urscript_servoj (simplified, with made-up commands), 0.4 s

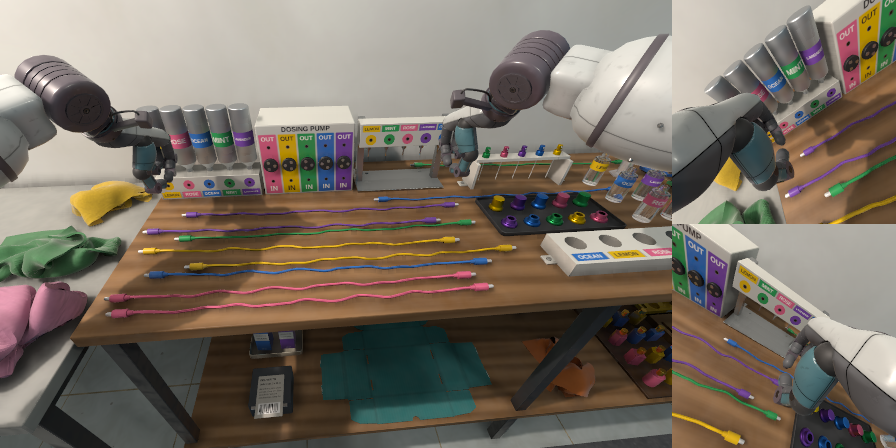R joints 127 58 -86 99 66 -69 46, 849 -310 923, -1 0 -100, 100 -1 -1, 3, tips 24 39 131, 27 71 133, 9 54 91. L joints 117 56 -75 95 64 -68 38, 873 319 900, 0 0 -100, -100 6 0, 1, tips 24 -40 131, 28 -69 132, 9 -54 91. Torso joints 289. Base. Head -5 38. Camera 261 -7 1250, 78 -6 -62, -8 -100 0
right: servoj([2.2211, 1.0066, -1.4985, 1.7334, 1.1584, -1.1969, 0.7998])
right: rq_move(248)
right: set_thumb([0.024, 0.039, 0.131])
right: set_index([0.027, 0.071, 0.133])
right: set_middle([0.009, 0.054, 0.091])
left: servoj([2.0440, 0.9754, -1.3058, 1.6556, 1.1212, -1.1879, 0.6554])
left: rq_move(252)
left: set_thumb([0.024, -0.040, 0.131])
left: set_index([0.028, -0.069, 0.132])
left: set_middle([0.009, -0.054, 0.091])
set_torso([0.289])
set_base([0.000, 0.000, 0.0000])
set_head([-0.0805, 0.6661])

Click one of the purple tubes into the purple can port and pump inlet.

right: servoj([2.1750, 1.0212, -1.5290, 1.6138, 1.1601, -1.0767, 0.7052])
right: rq_move(255)
right: set_thumb([0.025, 0.044, 0.130])
right: set_index([0.028, 0.069, 0.132])
right: set_middle([0.008, 0.054, 0.092])
left: servoj([2.0232, 0.9481, -1.3081, 1.6055, 1.1038, -1.1553, 0.6402])
left: rq_move(244)
left: set_thumb([0.024, -0.040, 0.133])
left: set_index([0.026, -0.076, 0.136])
left: set_middle([0.009, -0.054, 0.093])
set_torso([0.286])
set_base([0.000, 0.000, -0.0001])
set_head([-0.0791, 0.6661])
